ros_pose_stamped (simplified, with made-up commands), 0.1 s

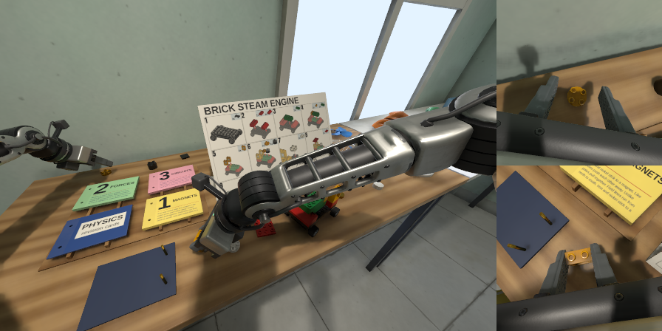R 332 142 782, 7 61 -79, 99 -12 0, 31. L 563 597 796, 66 3 -75, 5 -100 0, 56. Base. Camera 128 10 1132, 82 9 -57, 11 -99 0
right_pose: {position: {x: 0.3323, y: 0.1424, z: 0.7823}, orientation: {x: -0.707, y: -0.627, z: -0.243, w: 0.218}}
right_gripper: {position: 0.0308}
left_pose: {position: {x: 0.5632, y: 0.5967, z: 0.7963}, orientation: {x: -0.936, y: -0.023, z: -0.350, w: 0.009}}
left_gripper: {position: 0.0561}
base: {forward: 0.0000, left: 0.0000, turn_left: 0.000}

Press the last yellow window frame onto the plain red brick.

right_pose: {position: {x: 0.3323, y: 0.1424, z: 0.7913}, orientation: {x: -0.707, y: -0.627, z: -0.244, w: 0.218}}
right_gripper: {position: 0.0198}
left_pose: {position: {x: 0.5632, y: 0.5966, z: 0.7964}, orientation: {x: -0.936, y: -0.023, z: -0.350, w: 0.009}}
